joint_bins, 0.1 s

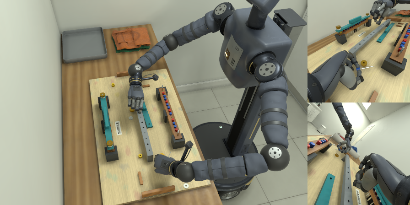R joints 49 22 -57 77 112 -41 -74, 580 69 108, 20 59 -78, 3 80 61, 8, tips 18 30 106, 18 64 107, 6 44 74, -10 40 66, -22 39 60. L joints 54 67 -74 84 125 -49 -32, 505 308 42, -27 -42 -87, -84 55 0, 1, tips 18 -34 106, 19 -56 108, 6 -44 63, -10 -42 56, -22 -42 51. Torso joints 688. Base. Camera 721 911 1143, -16 -65 -75, -97 23 1

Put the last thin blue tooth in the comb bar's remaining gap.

128 128 128 128 128 128 128 23 128 128 128 128 128 128 128 128 128 128 128 128 128 128 128 137 134 125 145 109 132 149 0 128 128 128 128 128 128 128 128 128 128 127 127 128 128 128 128 128 128 128
